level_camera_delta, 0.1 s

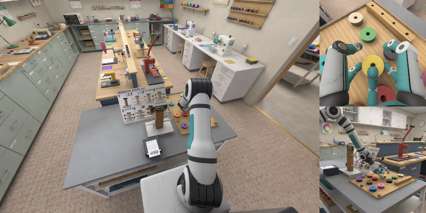R 252 796 797, 28 71 65, 31 57 -76, 57, tips 0 -53 147, 50 -17 147, 21 29 148, 13 -17 94, -33 -10 148. Base. Camera 844, 0 71 70, 100 0 0

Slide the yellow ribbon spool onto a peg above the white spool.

R500488500500500500485t500500500i500500500m495496498r500500500l506503498 B500500500
